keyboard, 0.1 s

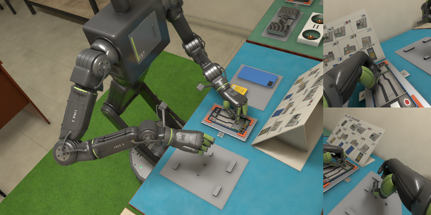R -7 905 541, 46 87 18, 86 -38 -35, 16, tips 17 25 106, 17 68 107, 7 43 74, -10 40 66, -21 39 60. L 129 981 675, 6 86 -51, -70 40 59, 0, tips 21 -44 80, 17 -49 125, 6 -44 74, -10 -40 66, -22 -39 59. Base. Camera 1010, -14 77 62, 98 18 0

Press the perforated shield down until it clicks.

R> s1 L> d1 r6 index 0 -1 1
